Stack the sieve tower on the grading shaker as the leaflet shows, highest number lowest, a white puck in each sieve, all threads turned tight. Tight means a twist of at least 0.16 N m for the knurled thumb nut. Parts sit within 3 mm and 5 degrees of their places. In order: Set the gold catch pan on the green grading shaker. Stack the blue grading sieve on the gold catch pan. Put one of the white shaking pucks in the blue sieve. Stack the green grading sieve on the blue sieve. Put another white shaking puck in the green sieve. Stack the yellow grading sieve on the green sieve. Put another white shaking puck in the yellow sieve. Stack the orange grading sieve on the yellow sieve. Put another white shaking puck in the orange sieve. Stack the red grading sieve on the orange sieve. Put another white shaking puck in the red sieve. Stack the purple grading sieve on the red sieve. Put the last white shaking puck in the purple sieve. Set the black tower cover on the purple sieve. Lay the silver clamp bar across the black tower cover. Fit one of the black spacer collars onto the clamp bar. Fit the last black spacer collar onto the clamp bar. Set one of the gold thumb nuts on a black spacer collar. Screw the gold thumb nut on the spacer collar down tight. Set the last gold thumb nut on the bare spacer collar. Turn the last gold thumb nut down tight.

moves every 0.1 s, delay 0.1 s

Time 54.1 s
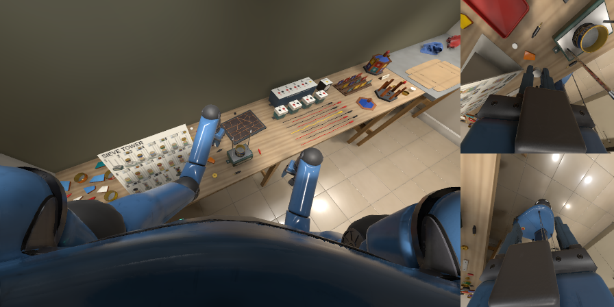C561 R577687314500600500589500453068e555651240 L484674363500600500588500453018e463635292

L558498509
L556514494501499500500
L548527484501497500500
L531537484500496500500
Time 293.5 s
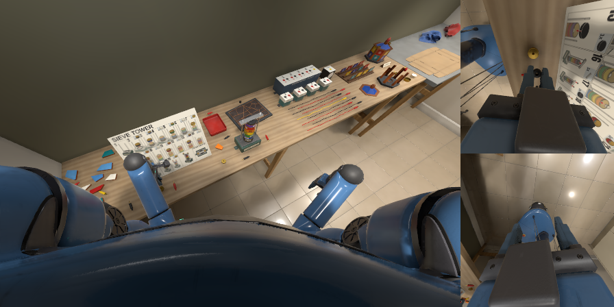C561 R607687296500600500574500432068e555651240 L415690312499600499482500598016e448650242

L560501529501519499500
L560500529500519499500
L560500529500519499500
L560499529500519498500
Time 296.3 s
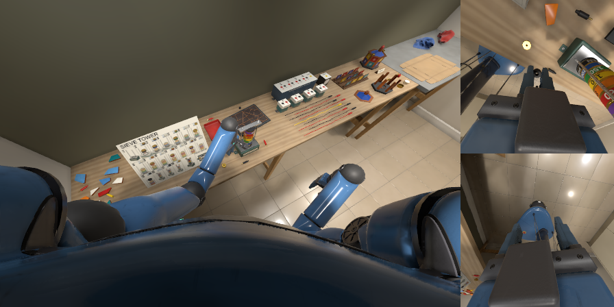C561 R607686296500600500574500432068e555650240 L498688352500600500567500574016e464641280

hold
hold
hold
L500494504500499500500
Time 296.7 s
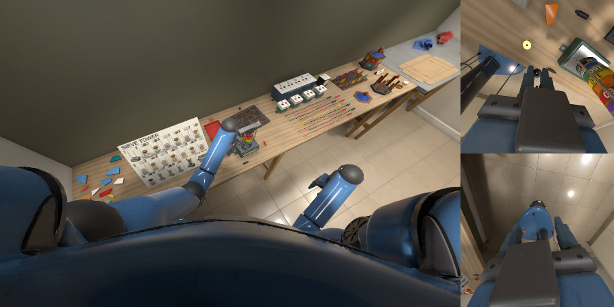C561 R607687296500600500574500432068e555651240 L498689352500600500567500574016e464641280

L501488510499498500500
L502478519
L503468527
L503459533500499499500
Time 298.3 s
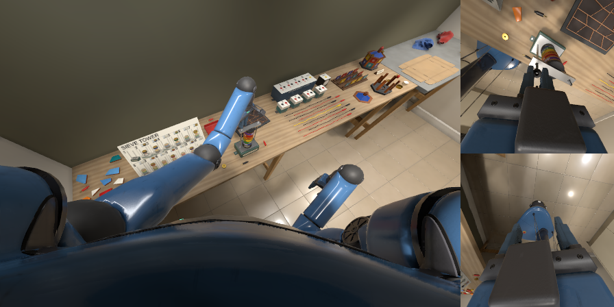C561 R607687296500600500574500432068e555651240 L515658375500600500569500573016e479617306

L501502500
hold
L500500499
L499500499
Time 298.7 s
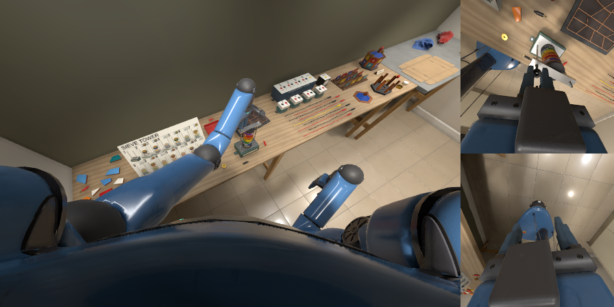C561 R607687296500600500574500432068e555651240 L515659376500600500569500573016e479618306

hold
hold
hold
hold
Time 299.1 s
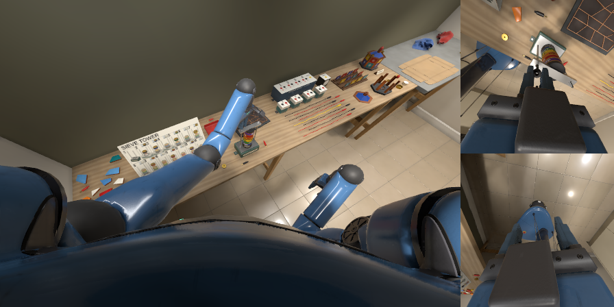C561 R607687296500600500574500432068e555651240 L515659375500600500569500573016e479618306

L500500501
L500501501
L499503500
L499504499
L500505500
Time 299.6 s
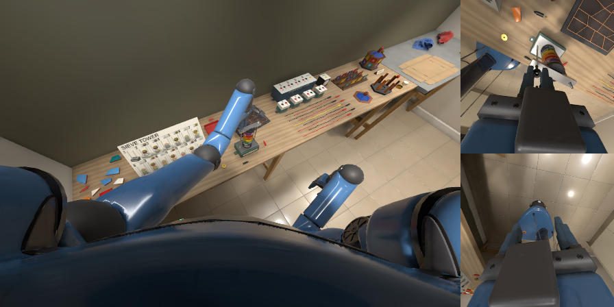C561 R607687296500600500574500432068e555651240 L515660376500600500569500573016e479618306

L500504500
L500504500
L500504500
L500504500
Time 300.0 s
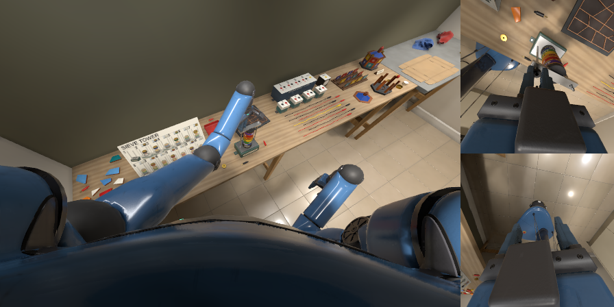C561 R607687296500600500574500432068e555651240 L515662376500600500569500573016e478618306

L500504499
L500505499
L500505500
L500504500
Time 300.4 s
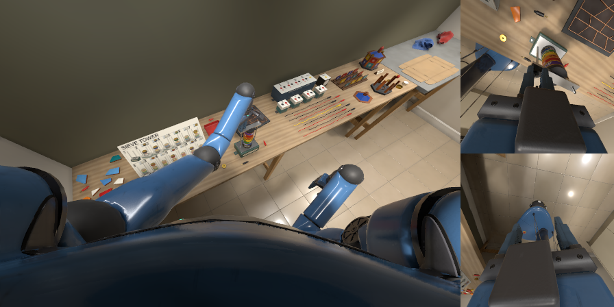C561 R607687296500600500574500432068e555651240 L515665376500600500569500573016e478619306

L500504500
hold
hold
hold
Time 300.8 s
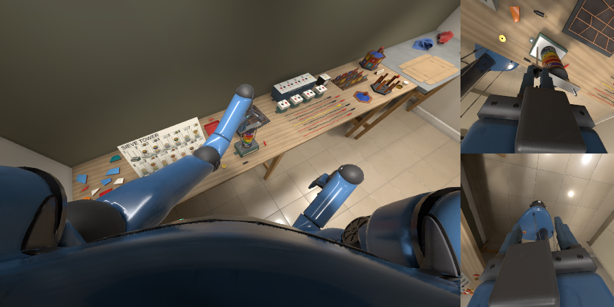C561 R607687296500600500574500432068e555651240 L515666376500600500569500573016e478619306

L500500499500500500510
hold
hold
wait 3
L500498500
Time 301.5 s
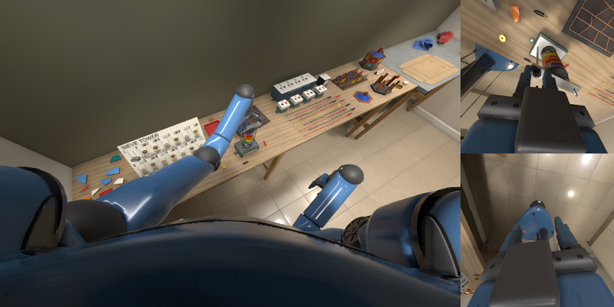C561 R607687296500600500574500432068e555651240 L515666375500600500569500573026e478619305

L500493500
L499486500
L496484501500501500500
L491486502500502500506
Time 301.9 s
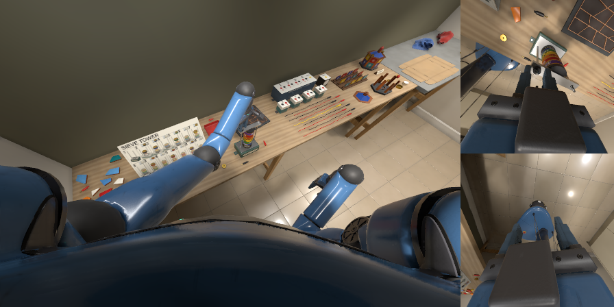C561 R607687296500600500574500432068e555651240 L514662376500600500569500573026e478618306

L478495503500504500500
L464506503500506500500
L453516503500508500500
L447522502500509500500
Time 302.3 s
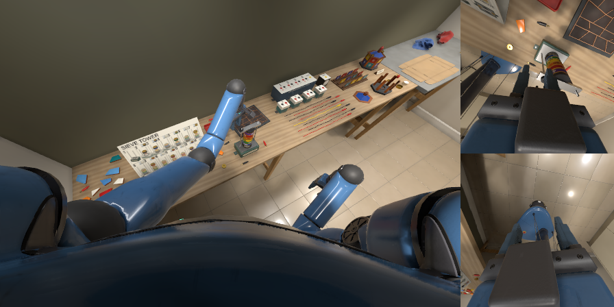C561 R607687296500600500574500432068e555651240 L500663377500600500575500566032e471623305

L449524498500508500500
L457522494500507500500
L471516494500505500500
L483510497
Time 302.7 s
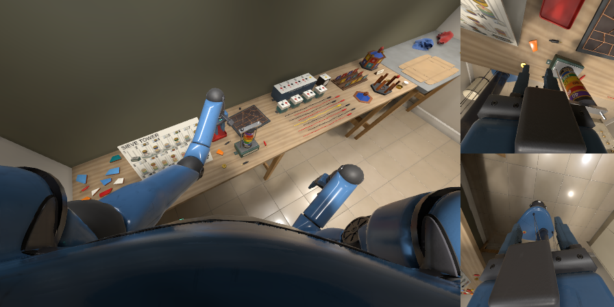C561 R607686296500600500574500432068e555651240 L482672375501600500582499558032e461630300

L493505499500501501500
hold
L500500500
hold
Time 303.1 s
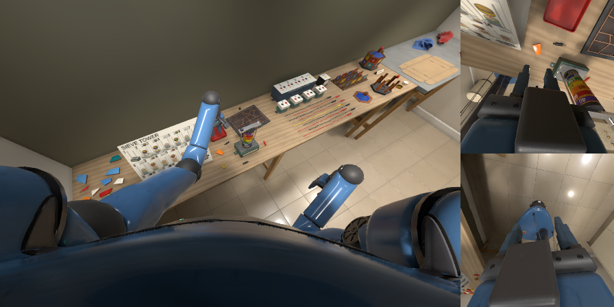C561 R607687296500600500574500432068e555651240 L479673375500600500582500557032e460631299

hold
B502499499
B504497497
B508495495
B511494494
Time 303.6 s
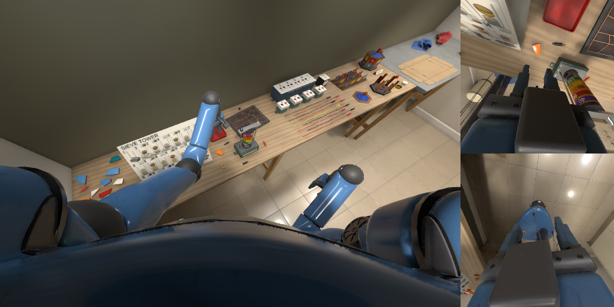C561 R607686297500600500574500432068e556651241 L480673375500600500582500557032e461631301

B514492492
B516490490
B519489488
B522488486
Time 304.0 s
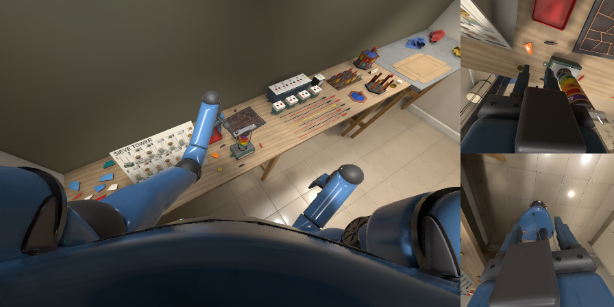C561 R607687296500600500574500432068e556651241 L479673375500600500582500557032e462631301

B524486485
B526484483
B528483482
B531482481
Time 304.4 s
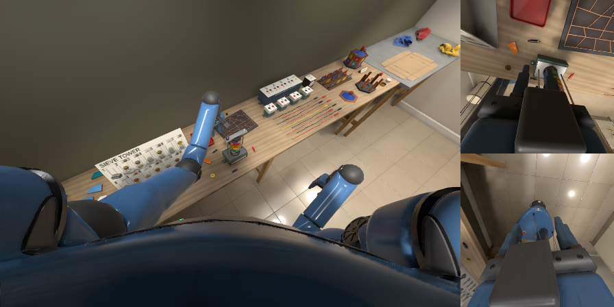C561 R607686297500600500574500432068e555651240 L479673375500600500582500557032e461631300

B532481480
L500500500 B533480479
B535479478
B536478478
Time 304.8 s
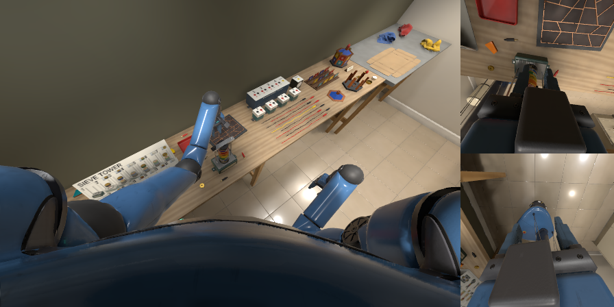C561 R607687296500600500574500432068e556651242 L479673375500600500582500557032e462631301

B536478477
B537478477
B537478476
B537478476
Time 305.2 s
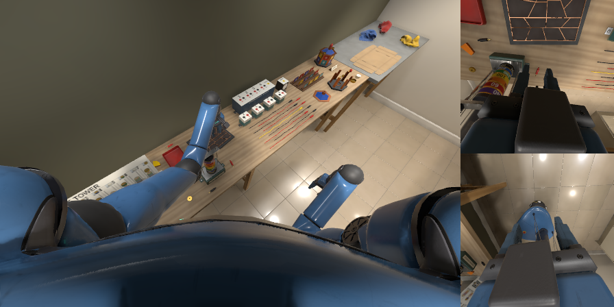C561 R607687296500600500574500432068e555651240 L479673375500600500582500557032e460631299

B537478477
B537478478
B536478478
B535479478
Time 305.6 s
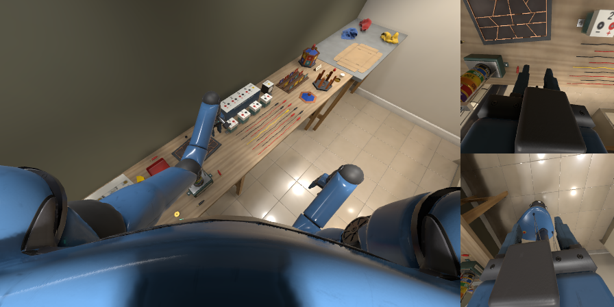C561 R607687296500600500574500432068e556651241 L479673375500600500582500557032e462631301

B533480478
B531481479
B530482481
B529483483
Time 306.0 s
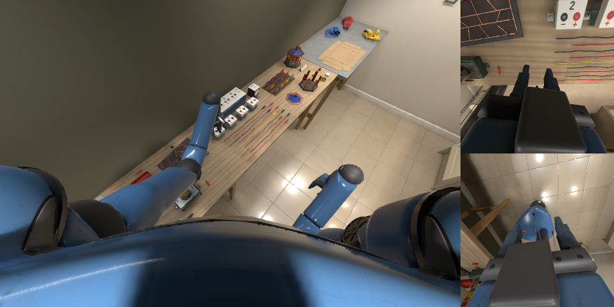C561 R607687296500600500574500432068e556650241 L479674375500600500582500557032e462631301

B527484484
B524486485
B521488486
B519489487
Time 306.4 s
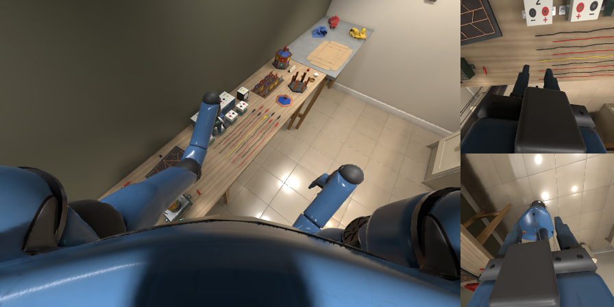C561 R607687296500600500574500432068e555650240 L479674375500600500582500557032e461631300

B517490490
B514492492
B511494493
B507496495
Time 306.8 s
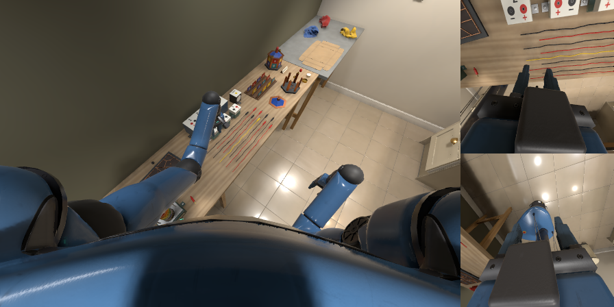C561 R607687296500600500574500432068e555651240 L479673375500600500582500557032e460631300

B504497497
hold
hold
hold
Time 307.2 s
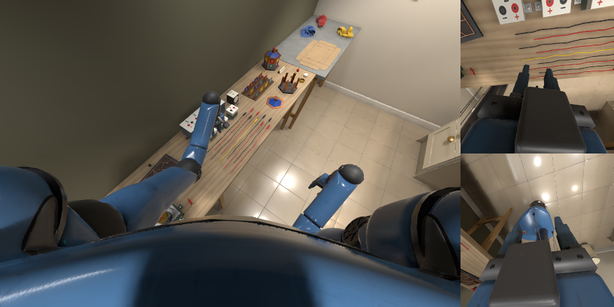C561 R607687296500600500574500432068e555650240 L479673375500600500582500557032e460631299

hold
hold
L499501501
L494502499
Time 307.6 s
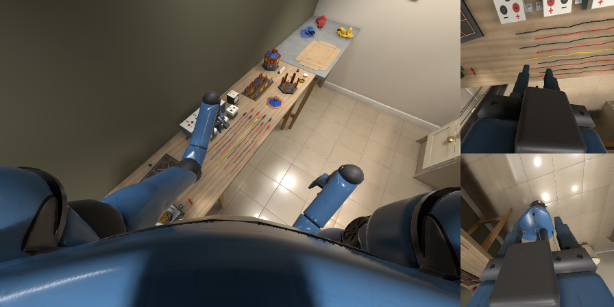C561 R607687296500600500574500432068e555651240 L479673375500600500582500557032e460631299

L486505496500499500500
L473510493500497500500
L461515491500495500500
L450519489500494500500
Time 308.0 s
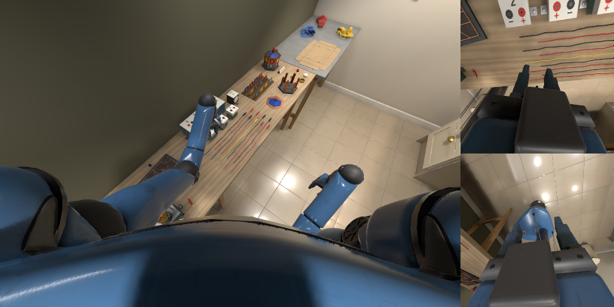C561 R607687296500600500574500432068e555651240 L470677373500600500580500559032e455634295

L444521487500493500500
L442522487500493500500
L442522487500494500500
L442522487500494501500
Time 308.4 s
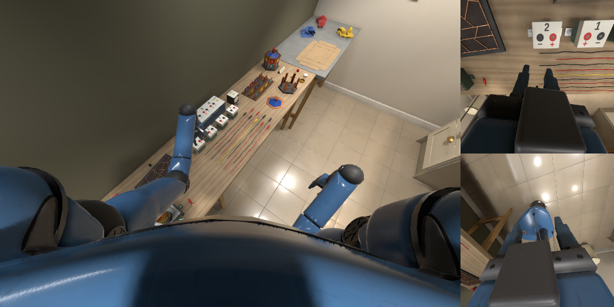C561 R607687296500600500574500432068e555651240 L449685368501600500575500566032e448639289

L442522487500494501500
L442522487500494501500
L443522487500494500500
L448519489501494500500
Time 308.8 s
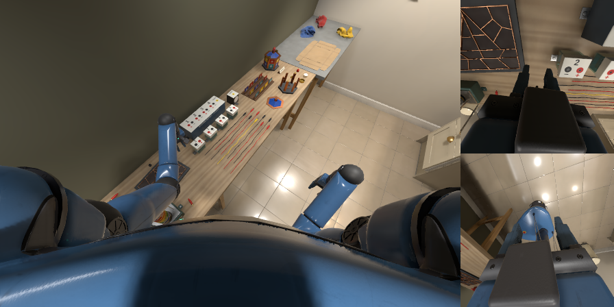C561 R607687296500600500574500432068e555651240 L420696362500600499568500574032e436641284

L456516490501495501500
L470511493500497501500
L483506496500497501500
L492502499
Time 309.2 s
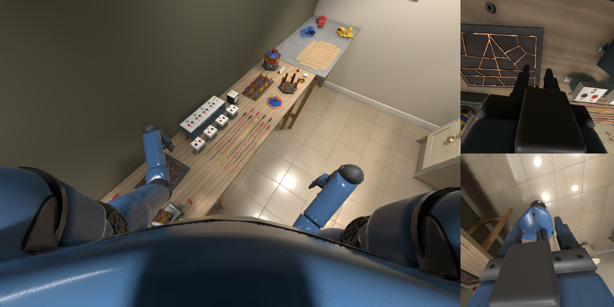C561 R607686296500600500574500432068e555651240 L404703358500600500563500578032e432640283

hold
hold
L500500500
hold
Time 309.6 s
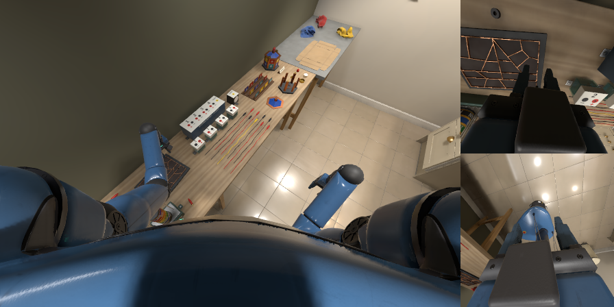C561 R607687296500600500574500432068e555651240 L402703358500600500562500579032e431640283

hold
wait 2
L495502499
L488504498500499500500
L477508495500497500500
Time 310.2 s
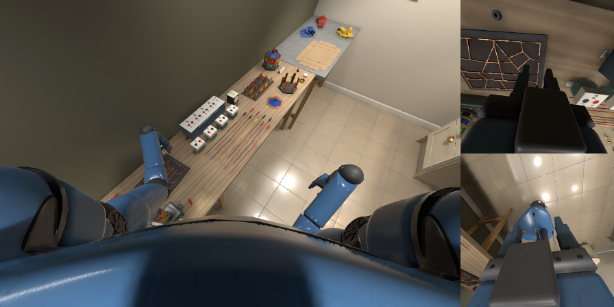C561 R607687296500600500574500432068e555651240 L400704357500600500561500579032e431640283

L467513492500496500500
L458516487500495500500
L454517483500494500500
L457516483500494500500
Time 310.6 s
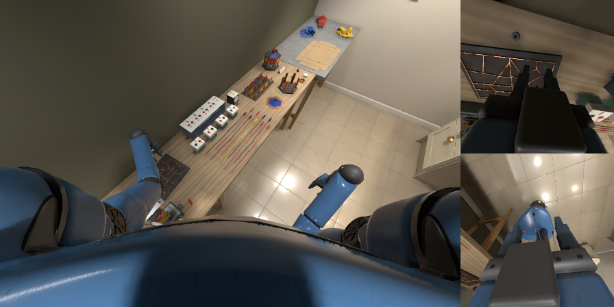C561 R607687296500600500574500432068e555651240 L382711352500600500555500584032e423638284

L464513487500495500500
L477510491500496500500
L490508496
L497505499
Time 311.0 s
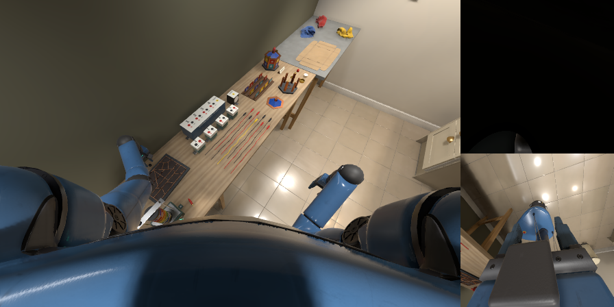C561 R607686296500600500574500432068e555651240 L372716348501600500550500587032e417635286

L499502500
L500501500
hold
hold
hold
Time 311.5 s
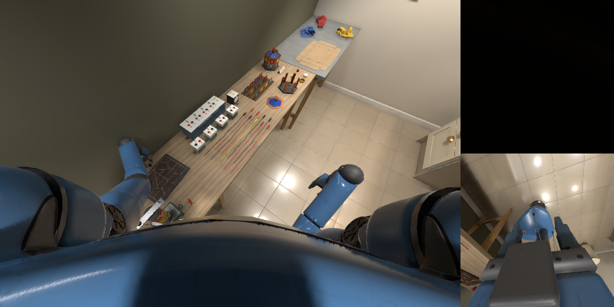C561 R607687296500600500574500432068e555651240 L371717348500600500550500587032e416634286

hold
L501505500
L501511499
L500515499
L500516500
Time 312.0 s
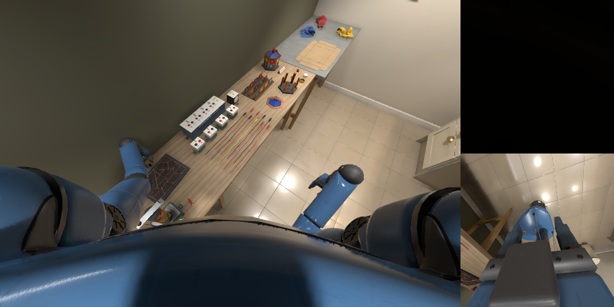C561 R607687296500600500574500432068e555651240 L372719347500600500550500587032e416634287

L500512501
L500507500500500500467
hold
hold
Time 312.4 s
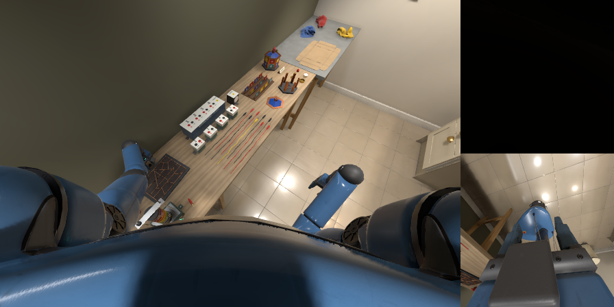C561 R607687296500600500574500432068e555651240 L372725347501600500550500587032e414631289

L500500500
hold
hold
hold
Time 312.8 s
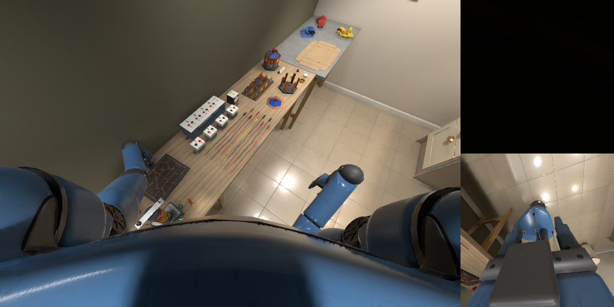C561 R607687296500600500574500432068e555651240 L371725348500600500550500587016e413631290

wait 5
L500500499
hold
hold
hold
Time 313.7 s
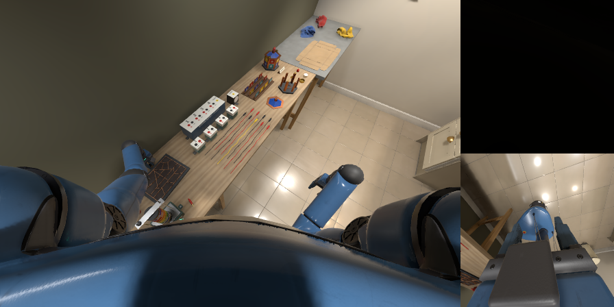C561 R607687296500600500574500432068e555651240 L371725347500600500550500587016e414631290

L500492500
L502484501
L510477505500502500500
L521473509500505500500
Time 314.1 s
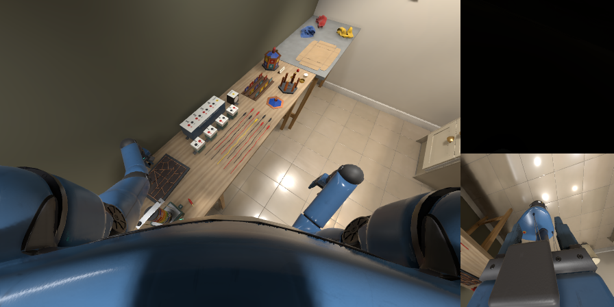C561 R607687296500600500574500432068e555651240 L373719348500600500551500586016e417634287

L535470516500508500500
L547469522500509500500
L552469524500510500500
L553469524500511500500
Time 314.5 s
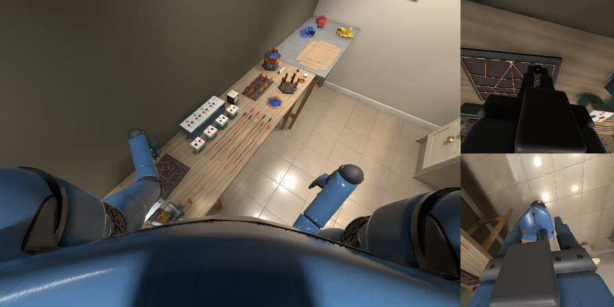C561 R607687296500600500574500432068e555651240 L389707356500600500560500580016e424638285

L551467524500511500500
L550465524499511499500
L551464524500511499500
L551465524500511500500
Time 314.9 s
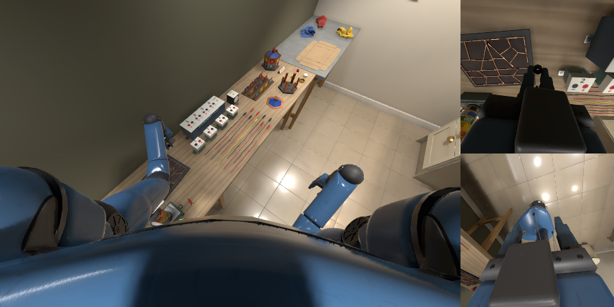C561 R607687296500600500574500432068e555651240 L411692366500600500573500568016e433638289

L552466524500511500500
L552467524500510499500
L551468524500510499500
L552468525500511500500
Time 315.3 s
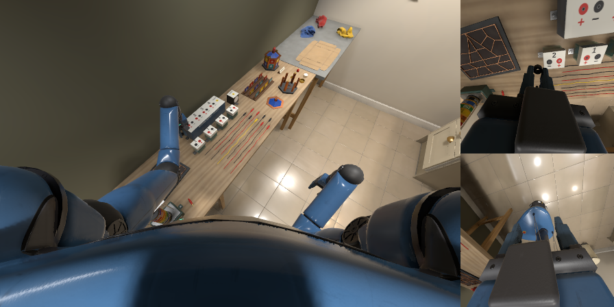C561 R607687296500600500574500432068e555651240 L437676378500600500584500554016e443631300

L552469525500511500500
L552470524500510500500
L552470524500510499500
L552470524500510499500
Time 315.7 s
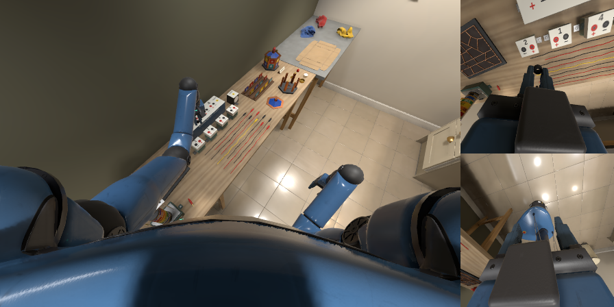C561 R607687296500600500574500432068e555651240 L457664388499600500591501542016e450624309

L548472522500509500500
L541476519500508500500
L528483513501506499500
L516490508501504499500
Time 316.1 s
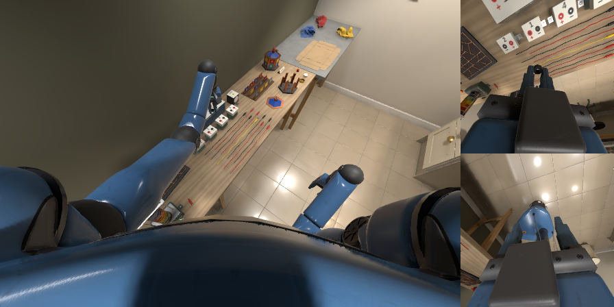C561 R607687296500600500574500432068e554651240 L478652398500600500596500528016e462607320

L507496503
L502497501500501500500
hold
hold
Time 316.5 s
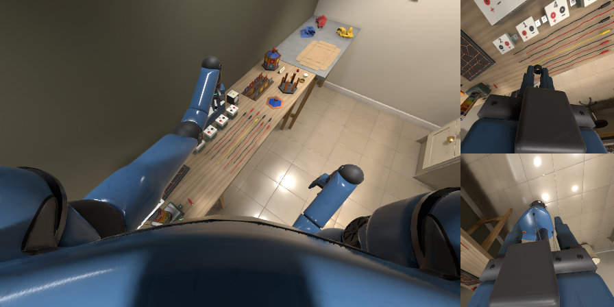C561 R607687296500600500574500432068e555651240 L480651399500600500597500526016e464604322

hold
B495500504
B485499510
L499499498 B475497518
B465496525
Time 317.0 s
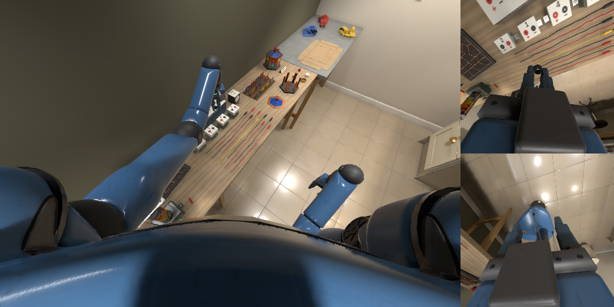C561 R607687295500600499574499432068e554650238 L480652398500600499597501526016e463604319

B456495531
B449494536
B444493541
B439493545
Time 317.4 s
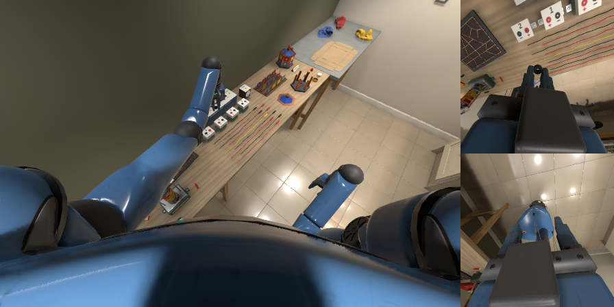C561 R607686296500600500574500432068e555651238 L480651399500600500596500526016e462605318

B436492547
B435491548
B434491549
B435492548
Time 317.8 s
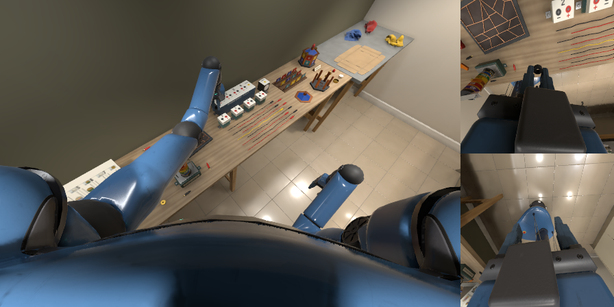C561 R607686296500600500574500432068e555650237 L480651399500600500596500526016e462605317

B438492545
B443493542
B449494538
B456495533
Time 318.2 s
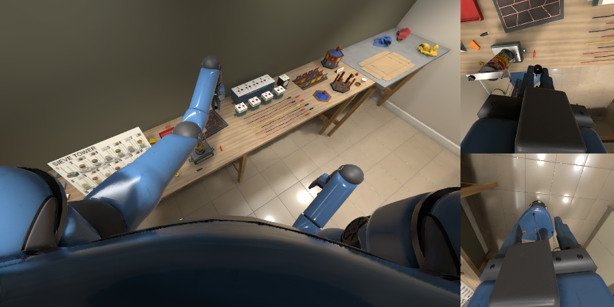C561 R607686297500600500574500432068e555651239 L480650399500600500596500526016e462605320

B464496526
B474497520
B484499513
L500502503 B493500505
